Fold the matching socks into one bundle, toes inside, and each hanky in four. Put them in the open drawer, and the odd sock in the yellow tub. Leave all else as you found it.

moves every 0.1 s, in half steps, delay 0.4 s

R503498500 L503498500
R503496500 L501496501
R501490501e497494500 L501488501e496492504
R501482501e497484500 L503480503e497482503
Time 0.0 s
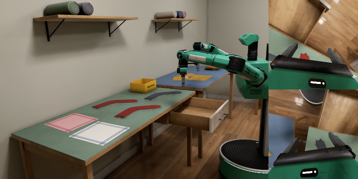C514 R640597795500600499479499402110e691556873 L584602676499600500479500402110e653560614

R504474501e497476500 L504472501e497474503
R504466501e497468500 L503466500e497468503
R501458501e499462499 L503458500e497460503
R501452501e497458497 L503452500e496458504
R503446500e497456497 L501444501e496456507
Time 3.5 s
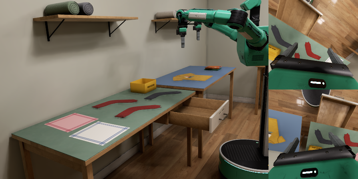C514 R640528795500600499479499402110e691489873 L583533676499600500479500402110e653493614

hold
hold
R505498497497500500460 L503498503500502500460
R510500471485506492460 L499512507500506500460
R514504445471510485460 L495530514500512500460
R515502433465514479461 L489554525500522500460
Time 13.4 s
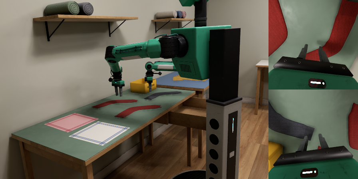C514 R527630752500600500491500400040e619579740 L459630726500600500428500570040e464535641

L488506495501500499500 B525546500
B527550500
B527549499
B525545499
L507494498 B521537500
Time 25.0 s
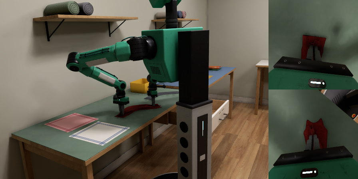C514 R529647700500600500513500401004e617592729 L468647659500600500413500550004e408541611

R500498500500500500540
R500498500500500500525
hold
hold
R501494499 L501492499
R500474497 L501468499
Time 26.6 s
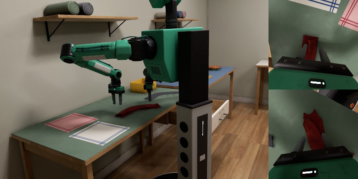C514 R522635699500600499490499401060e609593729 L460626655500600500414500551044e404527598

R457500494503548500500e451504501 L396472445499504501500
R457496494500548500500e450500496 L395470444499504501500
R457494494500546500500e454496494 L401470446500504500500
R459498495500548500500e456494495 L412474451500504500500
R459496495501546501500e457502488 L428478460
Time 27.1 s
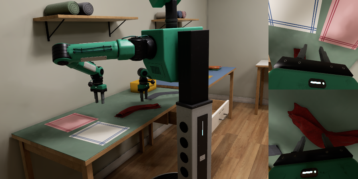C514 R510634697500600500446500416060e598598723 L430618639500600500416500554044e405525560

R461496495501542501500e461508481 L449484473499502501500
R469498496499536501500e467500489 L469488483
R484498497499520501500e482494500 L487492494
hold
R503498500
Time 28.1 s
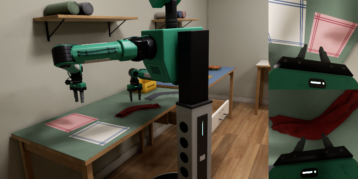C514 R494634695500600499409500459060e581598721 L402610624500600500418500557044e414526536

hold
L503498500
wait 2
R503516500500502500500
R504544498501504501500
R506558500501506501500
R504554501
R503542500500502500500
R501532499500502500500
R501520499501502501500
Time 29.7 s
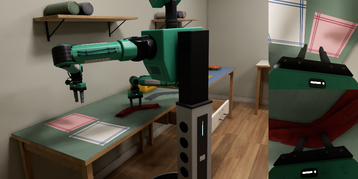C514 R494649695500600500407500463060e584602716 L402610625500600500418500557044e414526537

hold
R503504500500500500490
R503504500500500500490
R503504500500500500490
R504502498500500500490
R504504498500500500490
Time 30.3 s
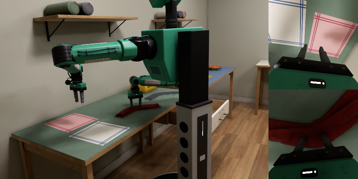C514 R494649695500600500407500463060e584602716 L402610624500600500418500557044e414526537

R504504498500500500490
R503502500500500500490
R503504500500500500490
R503504500500500500490
R504504498500500500490
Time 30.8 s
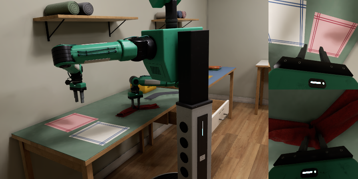C514 R494649695500600501407500463036e584602716 L402610625500600500418500557044e414526537

R504504498500500500491
R504504498500500500494
hold
hold
hold
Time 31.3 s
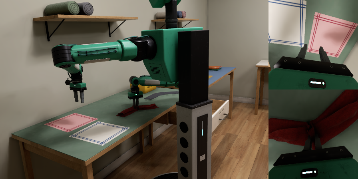C514 R494649695500600501407500463013e584602716 L402610624500600500418500557044e414526537

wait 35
R503500500
R504488498
R504476498
R503480500
hold
hold
hold
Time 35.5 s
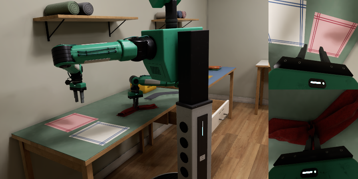C514 R494647695500600501407500463008e584602716 L402610625500600500418500557044e414526537

R494474497499500501500
R487448494497500503500
R480424490499500504500
R475408489497500506500e459464525
R474400487497500506500e452434551
R472400489497500503500e448412561
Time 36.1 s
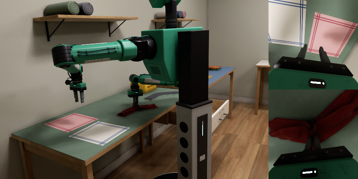C514 R494644695500600500407500463008e583601717 L402610625500600500418500557044e414526537

R467402486496500504500e444402557
R458406481497500506500e439398547
R445418475497500506500e431410524
R432430471496500504500e427440494
R427438467497500506500e426462474
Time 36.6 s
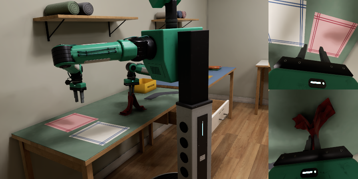C514 R486619692495600498407495463008e572588727 L402610625500600500418500557044e414526537

R433448470497500506500e436472472
R455470481495500509500
R484494494495500512500
R525524509496500510500
R555546520496500510500
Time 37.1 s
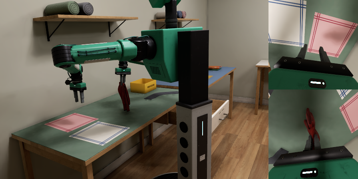C514 R469598685490599496408490463008e553567730 L402610624500600500418500557044e414526537

R572556527496500510500
R578558530496500510500
R581556529496500510500
R582552531495500509500
R584550532493500510500e618538506
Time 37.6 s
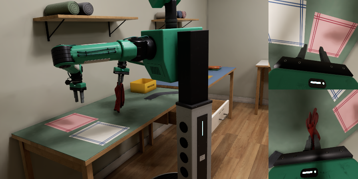C514 R468600685482598492409481464008e557571731 L402610625500600500418500557044e414526537

R584552532496500510500
R577550528496500510500
R568548526495500509500
R561548525496500507500
R556546521496500507500
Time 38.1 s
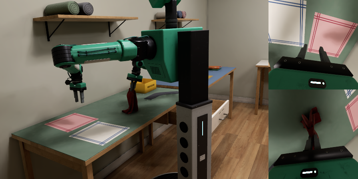C514 R490615693473595488411470465007e588583736 L402610625500600500418500557044e414526536

R555548520498500509500
R555548520496500510500
R555548520495500509500
R554546521496500507500
R545540519498500509500
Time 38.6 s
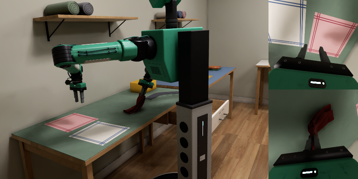C514 R508629701465592485414462466007e617586734 L402610625500600500418500557044e414526536

R535532515
R522518509500502503500
Re506492503
R501498499
hold
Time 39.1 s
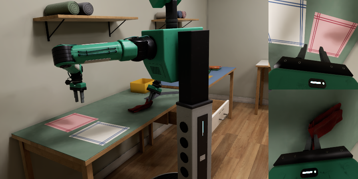C514 R522642706458589482418454467007e637584730 L402610625500600500418500557044e414526537

hold
hold
R501498499499500501528
hold
hold
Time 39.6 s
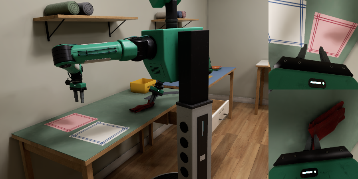C514 R525645707456588483418453467007e640583729 L402610625500600500418500557044e414526537

hold
R507486501
R517464505
R514452502501498496500
R502452491507494490500
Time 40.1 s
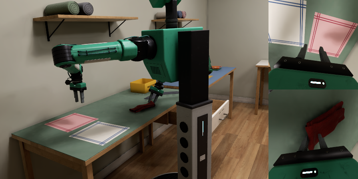C514 R525644707456588482418453468035e640583729 L402610625500600500418500557044e414526537

R480462480512486481500
R463478469517480469500
R448486462521476462500
R441488458523476462500
R447490460522478466500
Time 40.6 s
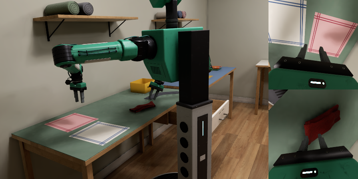C514 R526635706461591484417458463035e640580732 L403610625500600500418500557044e414526537

R461492468516484474500e380494500
R478494480509490484500
R494496492
R501498499
R503498500500500500500
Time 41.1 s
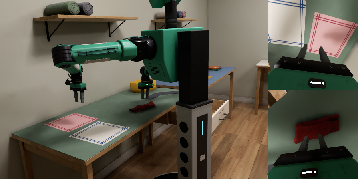C514 R511631696495600497419494442035e602584736 L402610625500600500418500557044e414526537

hold
hold
R501516499500500500535
R501546496500498500500
R503562494500496500500
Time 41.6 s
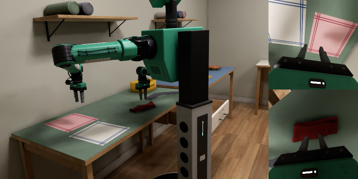C514 R509631694500600500421500439035e592583736 L402610625500600500418500557044e414526537

R504558493
R501548496500498503500
R501538496
R503524497500498500500
R501510499
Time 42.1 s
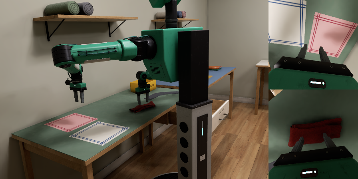C514 R509641694501600500422500438070e592586734 L402610625500600500418500557044e414526537

R503504500
R503502500
hold
hold
hold
hold
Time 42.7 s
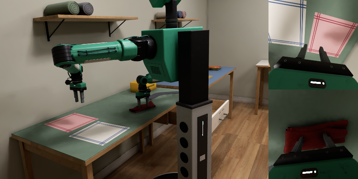C514 R509648693500600500423500437070e593589732 L402610624500600500418500557044e414526537

R503502500501500501490
R503502500501500501490
R503504500500500500490
R503504500499500499490
R504502498500500500490
R504502498500500500490
R503504500500500500490
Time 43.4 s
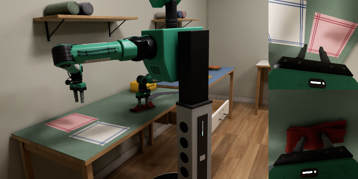C514 R509648693500600500423500437052e593589732 L402610624500600500418500557044e414526537

R503502500500500500490
R503502500500500500490
R503504500500500500490
R503504500500500500490
R504504498500500500490
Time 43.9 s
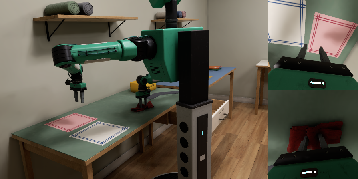C514 R509648693500600500423500437033e593589732 L402610624500600500418500557044e414526537

R506504500500500500490
R504504501500500500492
R503504500499500499492
R504504498499500499493
R506498500500500500494
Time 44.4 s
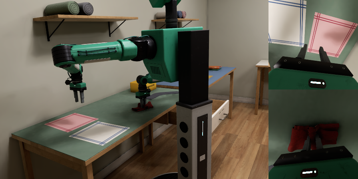C514 R509648693500600500423500437015e593589732 L402610624500600500418500557044e414526537

R506484500500500500494
R503478500500500500494
hold
hold
hold
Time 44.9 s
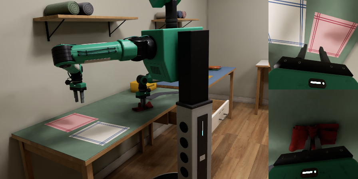C514 R509647693500600500423500436011e593589732 L402610625500600500418500557044e414526537

hold
R506474508
R512446519500498500500
R517422529500496500500
R519406536500496500500
R528404544500496500500e522448538
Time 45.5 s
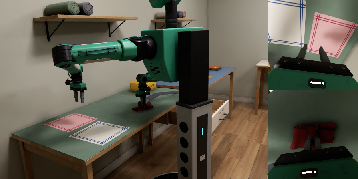C514 R509644693500600500423500436011e593588732 L402610625500600500418500557044e414526537

R541412550500494500500e539444537
R560434559500494500500
R577458564500494500500
R589480566499494499500
R590494567499494499500
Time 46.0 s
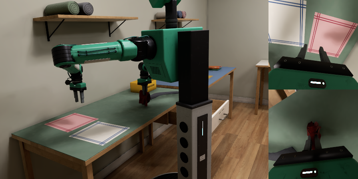C514 R514621703499600500425500433011e598578740 L402610625500600500418500557044e414526537

R590500567500496500500
R591500566500496500500
R591500566500494500500
R592500569500494500500e597448479
R590500567500496500500
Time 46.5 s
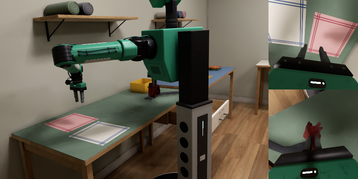C514 R536613721500600500429500429011e623567745 L402610625500600500418500557044e414526537

R591498566501496501500
R593500561503494500500
R595502558501494499500
R599504548500494500500
R604506539500494500500
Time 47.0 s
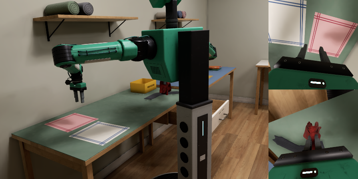C514 R561614740500600499433499426011e651554739 L402610625500600500418500557044e414526536

R608508529500496500500
R612512522500496500500
R612512519500494500500
R610512518501494501500
R609518517501494501500
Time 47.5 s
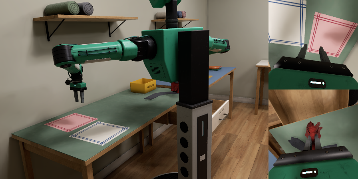C514 R589615754500600500437500422011e673540727 L402610625500600500418500557044e414526537

R607524515501494499500
R601540513505496494500
R593560510511498491500
R580578504515500489500
R567588501518500489500
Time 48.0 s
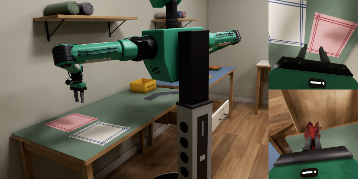C514 R619619760500600500441500419011e686523713 L403610625500600500418500557044e414526537

R559594497519500488500
R551592492518500486500
R532582483516500488500
R514572475515500489500
R498560469514498491500
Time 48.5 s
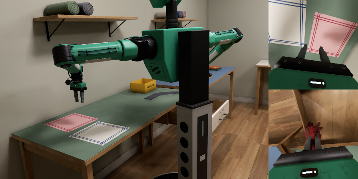C514 R642640762508599512443515419011e688520710 L403610625500600500418500557044e414526537

R488552465514498491500
R481548461514500491500
R475544462512500492500
R474542460511500491500e476552518
R472542459511500491500
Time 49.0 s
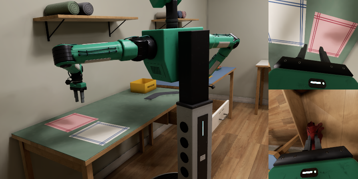C514 R647661756518595526446531422011e684531715 L403610625500600500418500557044e414526537

R474536466509500492500
R481530470508500494500
R489518482
hold
R501498499
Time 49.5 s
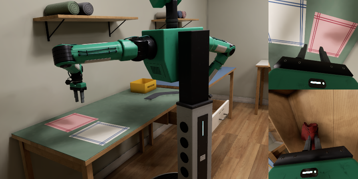C514 R639673745525590536448544426011e678546720 L403610625500600500418500557044e414526537

R501498499
hold
R501498499500500500534
hold
hold
hold
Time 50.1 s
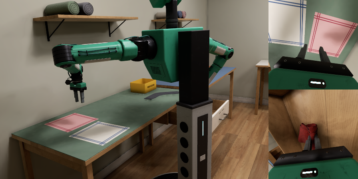C514 R637676742527588538449547428011e676552720 L403610625500600500418500557044e414526537

hold
R494478492
R488452481
R482434476495498503500
R477426477488494508500
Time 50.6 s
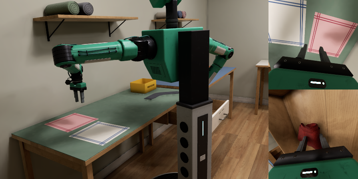C514 R638676742527588538449547428045e676552720 L403610625500600500418500557044e414526537

R476424481477490514500
R476426481467488519500
R474432484470488519500
R471440487474488517500
R450438490473486516500
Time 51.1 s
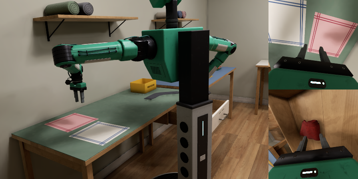C514 R633661737522592533450539423045e680542719 L403610625500600500418500557044e414526537

R422432492471482517500
R398438494478476513500 L505502512500502500500
R382454497490468505500 L512506529500504500500
R375470501497468500500 L521514551500506500500
R373478504500472500500 L528518571500510500500
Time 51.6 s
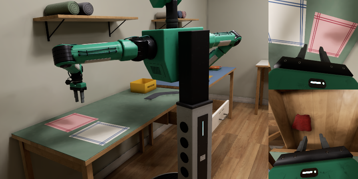C514 R622643734504600507457508410045e686526713 L403610625500600500418500557044e414526537

R373480504501472499500e420580565 L534522584500512500500
R371482503501472499500e407572568 L538522593501512501500
R370482504500472500500 L539524594501512501500
R373486504500474500500 L538524593501512499500
R371490506501474501500 L538524593501512499500
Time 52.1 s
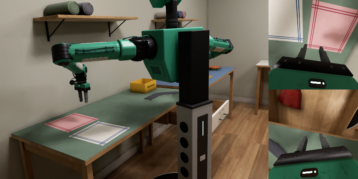C514 R589632734500600500483500401045e676541723 L407614638500600499422500562044e408525549

R370494507501474501500 L538522593501512501500e496508612
R372498509501472501500 L539522594501512501500
R372502511501472501500 L539524594500512500500
R373506513501474501500 L538524593500512500500
R373508513500474500500e370514513 L538522593503514500500e523520604
